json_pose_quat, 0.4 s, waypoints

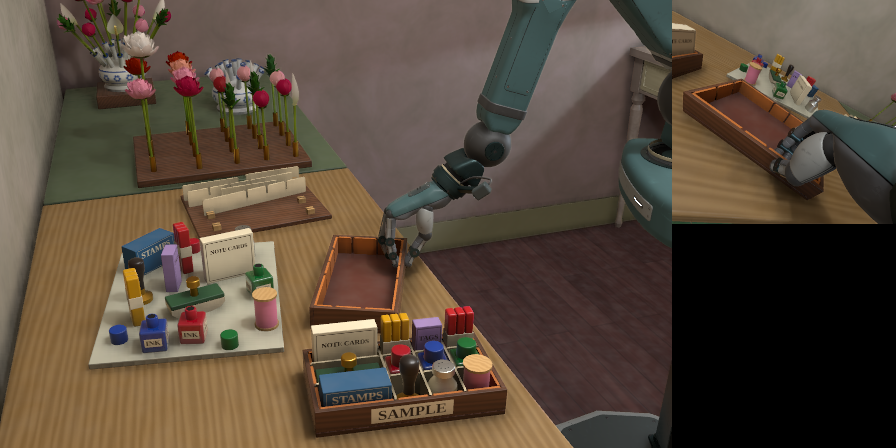R 533 143 37, 10 21 -97, 99 0 10, 3, tips 17 39 123, 22 57 126, 6 56 126. Base. Camera 512 1244 637, 11 -89 -44, -99 -11 -2
{"arm": {"position": [0.533, 0.143, 0.037], "rotation": [0.039, -0.697, -0.707, -0.109], "gripper": 0.003, "thumb": [0.017, 0.039, 0.123], "index": [0.022, 0.057, 0.126], "middle": [0.006, 0.056, 0.126]}, "base": [0.000, 0.000, 0.000]}

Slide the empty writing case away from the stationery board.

{"arm": {"position": [0.533, 0.145, 0.037], "rotation": [0.043, -0.699, -0.706, -0.107], "gripper": 0.018, "thumb": [0.016, 0.029, 0.124], "index": [0.022, 0.067, 0.126], "middle": [0.007, 0.067, 0.126]}}
